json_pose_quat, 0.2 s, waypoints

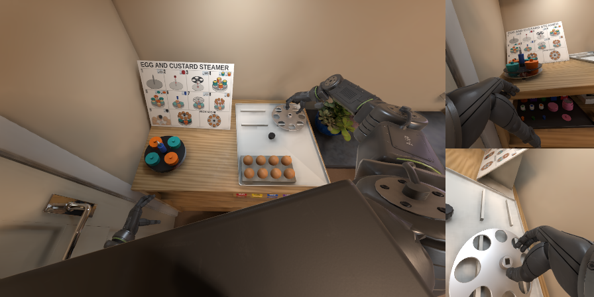R 555 -505 73, -1 0 -100, 82 57 -1, 40, tips 13 13 105, 20 65 105, 5 65 105, -9 34 55, -18 33 50. L 265 216 9, 27 -57 -78, -96 -9 -27, 81, tips 13 10 103, 18 -89 104, 3 -90 105, -11 -90 102, -24 -88 86. Base. Head -15 60. Camera 116 -18 631, 48 -13 -87, -26 -97 0
{"right": {"position": [0.555, -0.505, 0.073], "rotation": [0.002, -0.466, -0.885, 0.002], "gripper": 0.040, "thumb": [0.013, 0.013, 0.105], "index": [0.020, 0.065, 0.105], "middle": [0.005, 0.065, 0.105], "ring": [-0.009, 0.034, 0.055], "little": [-0.018, 0.033, 0.050]}, "left": {"position": [0.265, 0.216, 0.009], "rotation": [0.114, 0.668, -0.665, 0.314], "gripper": 0.081, "thumb": [0.013, 0.010, 0.103], "index": [0.018, -0.089, 0.104], "middle": [0.003, -0.090, 0.105], "ring": [-0.011, -0.090, 0.102], "little": [-0.024, -0.088, 0.086]}, "base": [0.000, 0.000, 0.000], "head": [-0.260, 1.047]}

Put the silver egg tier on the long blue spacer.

{"right": {"gripper": 0.039, "thumb": [0.013, 0.014, 0.105], "index": [0.020, 0.064, 0.105], "ring": [-0.009, 0.034, 0.056], "little": [-0.017, 0.032, 0.050]}, "left": {"position": [0.265, 0.217, 0.008], "rotation": [0.113, 0.669, -0.662, 0.318]}, "head": [-0.257, 1.046]}
